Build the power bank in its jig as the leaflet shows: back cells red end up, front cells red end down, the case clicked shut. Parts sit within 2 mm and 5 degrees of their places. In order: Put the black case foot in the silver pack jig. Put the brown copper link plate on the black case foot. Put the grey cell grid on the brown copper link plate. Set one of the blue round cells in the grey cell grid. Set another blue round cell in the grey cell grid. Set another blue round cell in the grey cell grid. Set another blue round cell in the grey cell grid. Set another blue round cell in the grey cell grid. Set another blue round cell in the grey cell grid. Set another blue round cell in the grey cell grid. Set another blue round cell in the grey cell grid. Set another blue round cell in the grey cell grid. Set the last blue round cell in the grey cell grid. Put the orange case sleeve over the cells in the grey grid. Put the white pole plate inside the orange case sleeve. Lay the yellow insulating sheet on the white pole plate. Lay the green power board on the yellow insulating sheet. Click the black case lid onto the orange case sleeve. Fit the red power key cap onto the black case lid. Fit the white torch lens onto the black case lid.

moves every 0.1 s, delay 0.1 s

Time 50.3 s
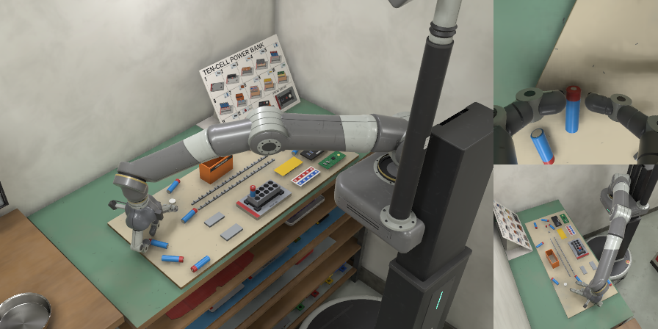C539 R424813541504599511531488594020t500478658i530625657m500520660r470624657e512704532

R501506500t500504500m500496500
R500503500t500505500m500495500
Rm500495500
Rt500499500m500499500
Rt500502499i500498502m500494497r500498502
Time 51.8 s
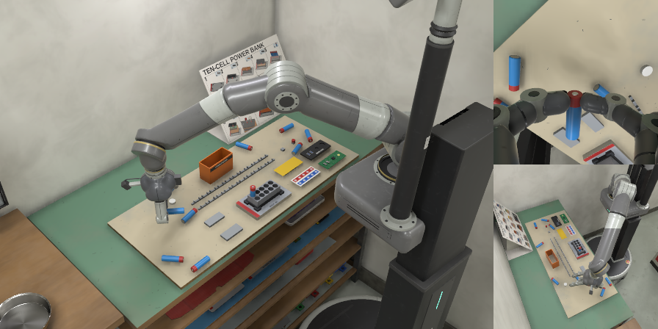C539 R439788548502599511486490598010t500482657i530604672m500515660r470604671e522674535

R541475522491478504500i500496502r500492504
R539479521488480507500e539457535
R538483520487481509500i500498500e539465532
R535487519487483510500e536472530
R531490517487486511500i500497501e531480529
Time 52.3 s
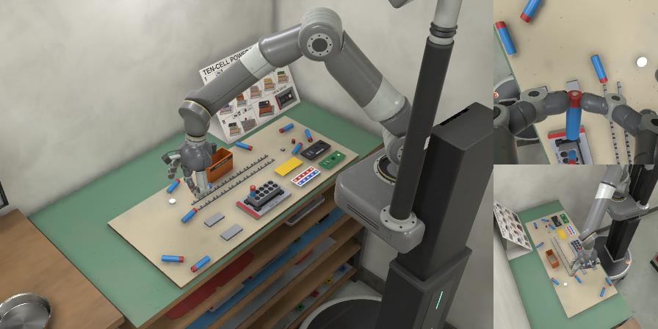C539 R460776559488599490448503586010t500482657i530597675m500515660r470595676e543648552

R528493516488488511500e527485528
R527494516489488511500e524489527
R526494515489489511500e521492526
R525495515488490512500e519496528
R525497515488491513500
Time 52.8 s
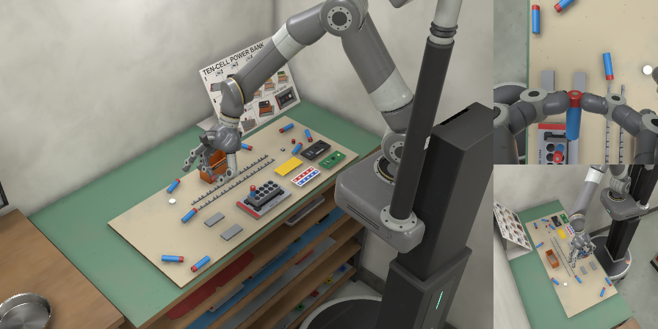C539 R475772566473590465429505570010t500482657i530595676m500515660r470595676e558639566

R525498515489491514500
R525499515489491514500
R526501515488492515500
R527503516486492517500
R527503516486492519500
